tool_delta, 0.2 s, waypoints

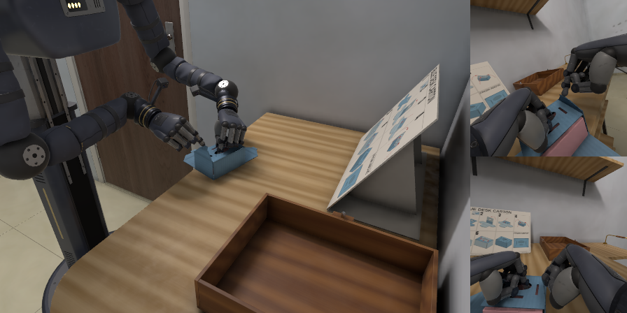R -89 384 719, 74 68 -3, 40 -46 -79, 0, tips 21 44 80, 18 42 122, 7 44 74, -10 40 66, -22 39 60. L -43 429 747, -20 83 -52, -36 44 83, 0, tips 21 -44 80, 17 -49 125, 6 -43 74, -10 -40 66, -22 -39 60. Base. Camera 478, 0 51 86, 100 0 0

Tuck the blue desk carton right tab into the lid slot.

R503497506t500499500i500498500m499499500r500500500l500500500 L499500501500500500500t500501500i500501499m500500500r500500500l500500500 B500500500
